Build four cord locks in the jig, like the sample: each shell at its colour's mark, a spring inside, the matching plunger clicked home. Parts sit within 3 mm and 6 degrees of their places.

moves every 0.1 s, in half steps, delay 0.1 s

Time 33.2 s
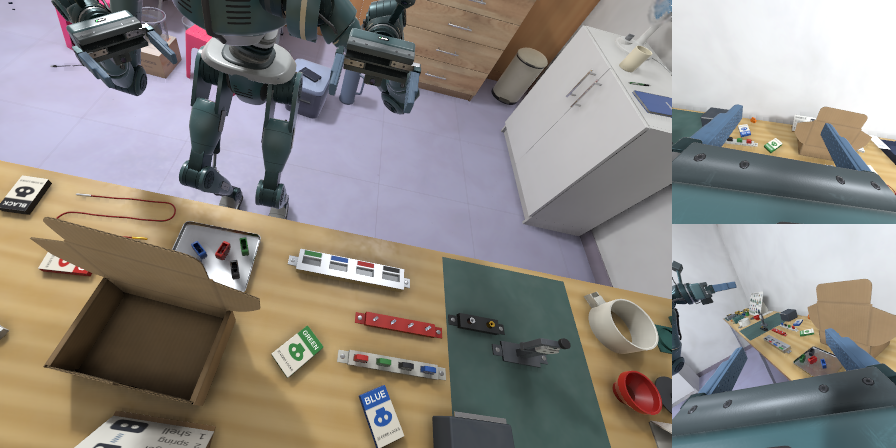C557 R433593383573506432432503427110e379655456 L531569354483508402402504517110e572624441

hold
B500501500
B501504500
B503509500
B505514500
B506518500
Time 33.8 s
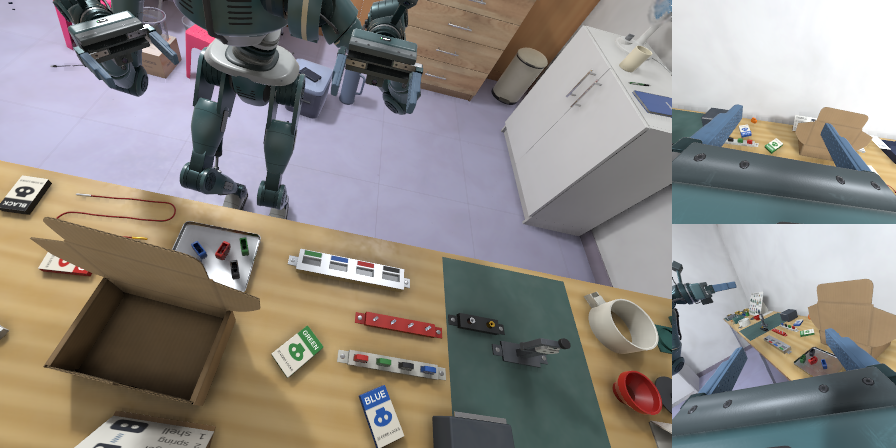C557 R435593382573506432432503427110e382655455 L533569353483508402402504517110e575624439

B507522500
B508525500
B510528500
B511531500
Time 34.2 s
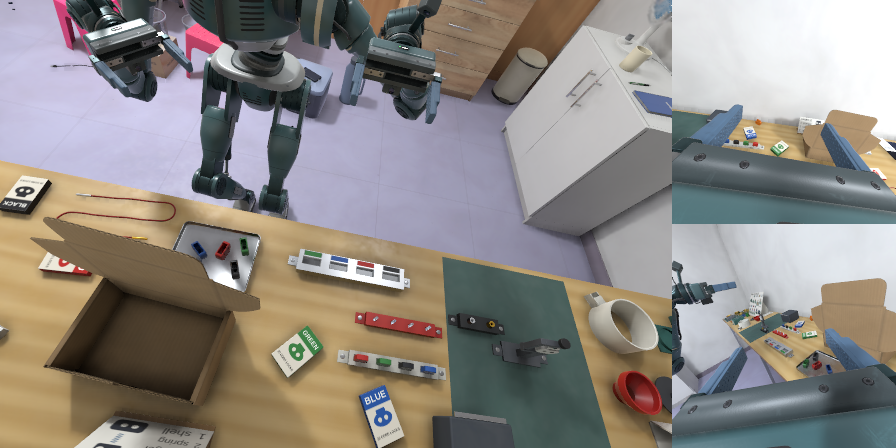C557 R442593378573506432432503427110e389655451 L540569349483508402402504517110e581624436

B511534500
B511536500
B512538501
B513539501
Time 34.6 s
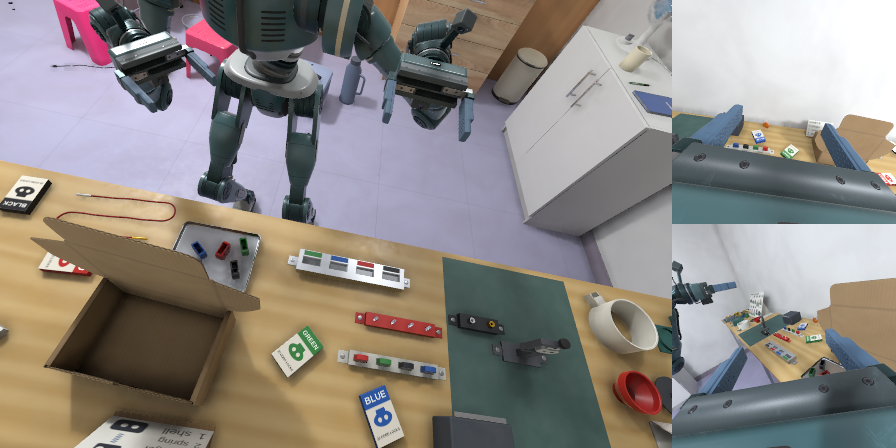C557 R457593369573506432432503427110e406655441 L555569340483508402402504517110e598624426

B513539500
B513538500
B513538500
B512537500
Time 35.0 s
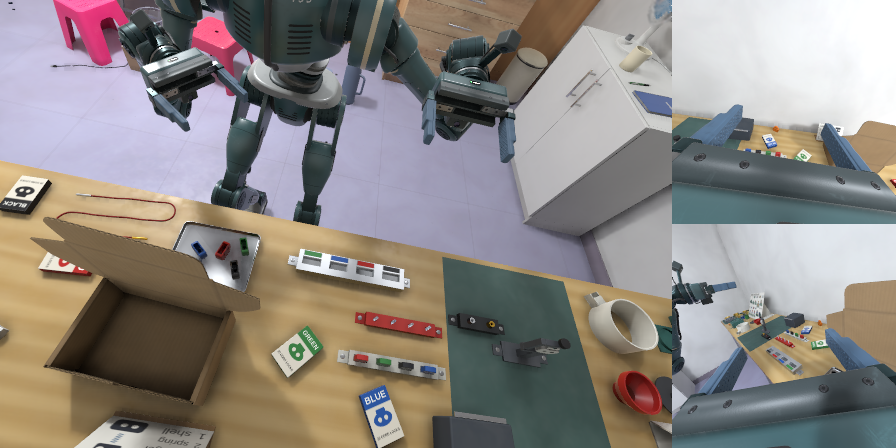C557 R471593362573506432432503427110e417655435 L568569333483509402402504517110e609624420

B511535500
B511533500
B510531500
B509527500
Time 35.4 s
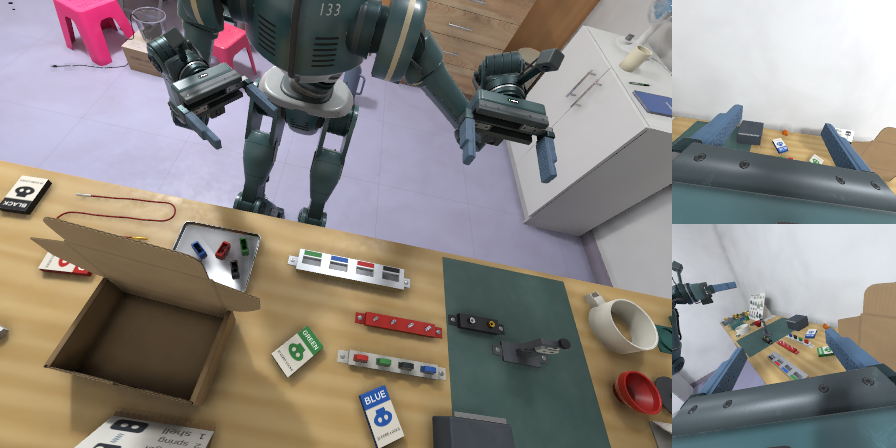C557 R485593354573506432432503427110e431655427 L582569325483508402402504517110e623624412

B508524500
B507520500
B505516500
B504512500
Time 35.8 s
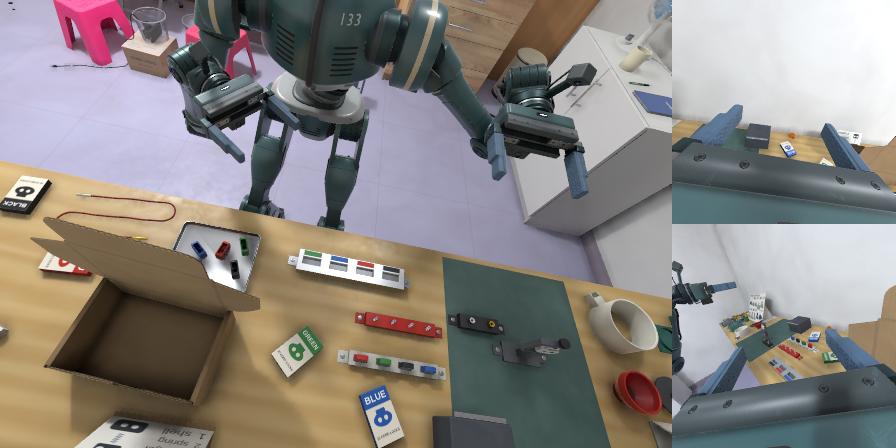C557 R494593348573506432432503427110e441655422 L592569319483509402402504517110e633624407

B503507500
hold
hold
hold
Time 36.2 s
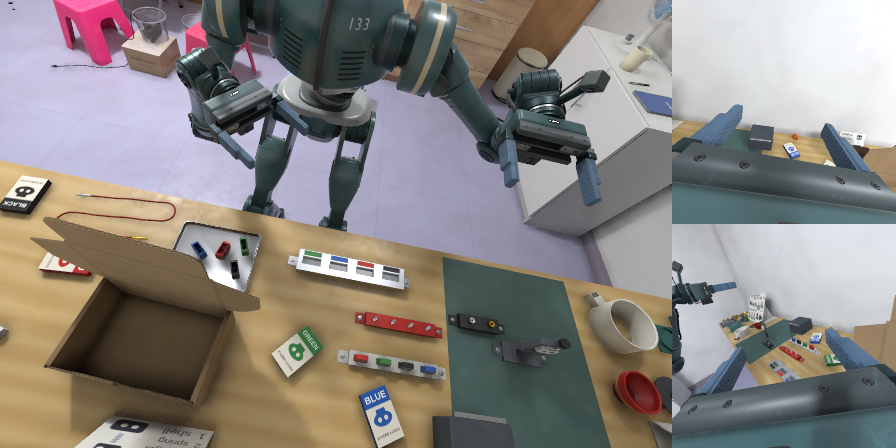C557 R497593346573507432432503427110e444655420 L595569317483509402402503517110e636624405

hold
hold
R482504493502502500500 L485506491502502498460
R461510486506506502500 L467512480504504498460
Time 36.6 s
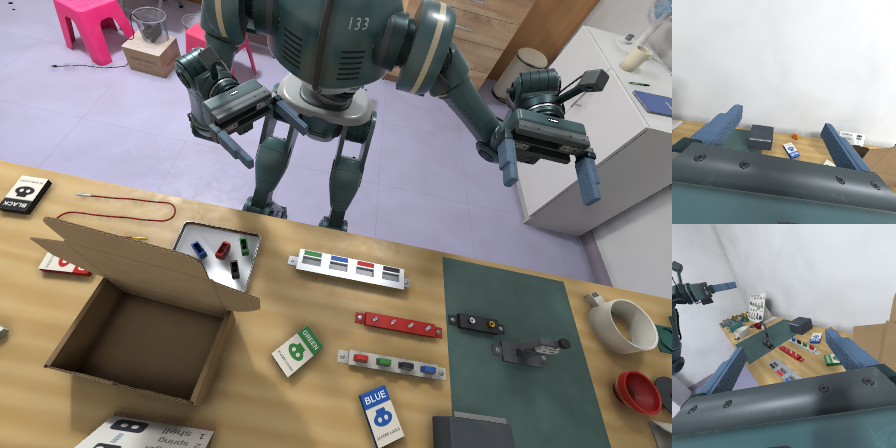C557 R496594346573507432432503427110e443655420 L594570317483509402402504518107e636623405

R434520474510510505500 L444522468508506497460
R414524467514512507500 L426528461512508495460
R406526468518514507500 L418534461512510493463
R407526474520518507500 L418536467512510493500e500448444
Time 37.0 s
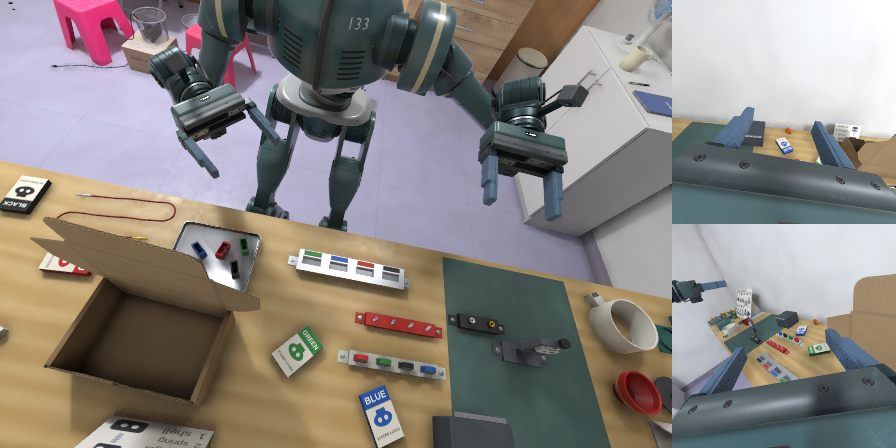C557 R479598340567517427426507433110e434652421 L580575309478517404403506523071e640611397

R411526480522520507500 L415538477514510493500e474482428
R409528488521520509500e462484506 L405542484517512491500
R404530496523522509500 L396546493517512491500
R400532504525524510500 L396548503514512493500
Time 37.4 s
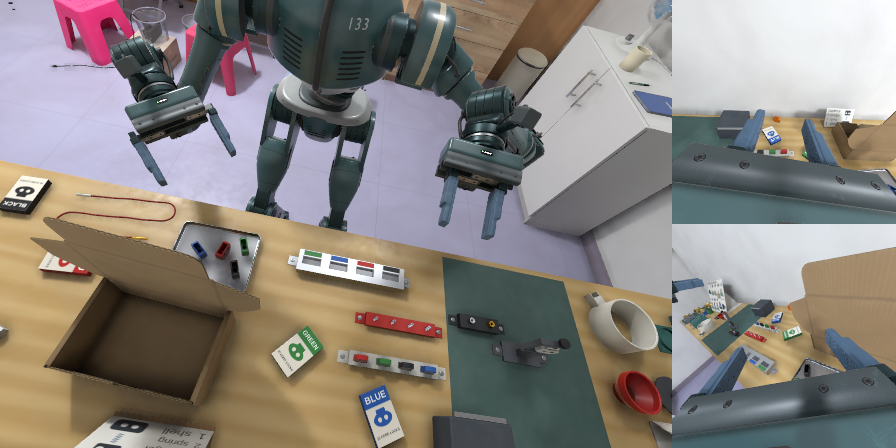C557 R462603337556530423417511445110e427650421 L563583306473528408405508530052e635610385

R399534510527524512500 L397548516514512493500
R401536514527524512500 L400550524517512491500
R405534514527524512500e461476518 L402552528517512491500
R409532512527526512500e465476512 L404554530514512493500
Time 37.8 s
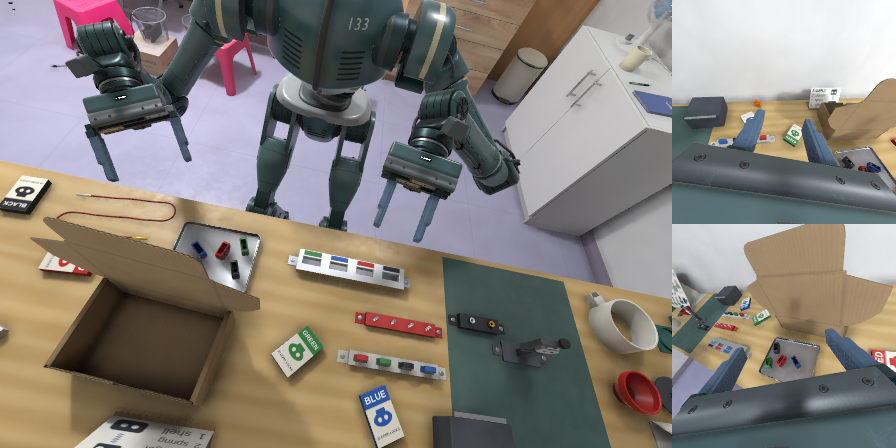C557 R441611339539549422408514463110e417645426 L541594309468540414409510539052e619617371

R417532513527526512500e465474510 L404554530516512493500
R423530513527524512500e465474508 L404552528519512491500
R429528514527524512500e466470506 L402552526519514491500
R439524514527524512500e455458511 L402552522517514491500
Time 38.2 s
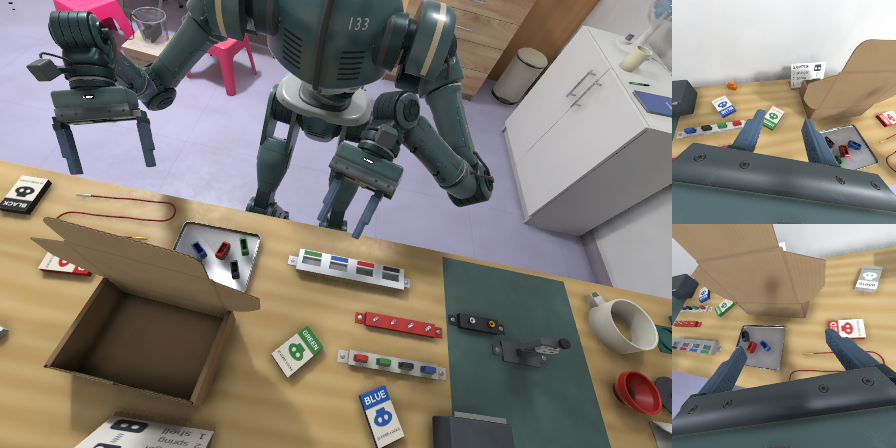C557 R423617342520567428402511483110e409640429 L520605315463552423413510548052e603621362

R449522517527524512500e443442520 L401552520517514491500
R455518519527524510500e438432524 L401550518519514491500e423494475
R461516520525524510500e447432519 L401548516519514491500e425488477
R465514522525524510500e459440511 L401548514519514489500e419492485
